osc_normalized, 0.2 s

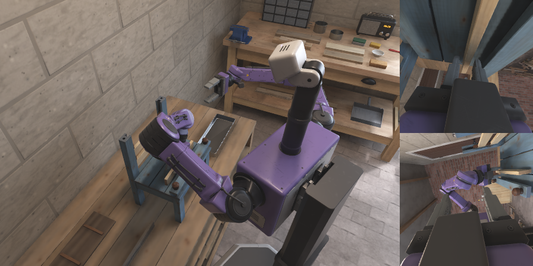R 528 -124 410, -9 100 0, 0 0 -100, 66. L 427 186 246, -18 47 -86, -94 -35 0, 28. Base. Camera -212 657 1196, 51 -51 -69, -70 -71 0

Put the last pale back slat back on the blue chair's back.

[0.000, 0.000, 0.000, 0.000, 0.000, 0.000, -0.41, 0.002, 0.000, -0.025, 0.000, 0.000, 0.000, 0.41, 0.000, 0.000, 0.000]
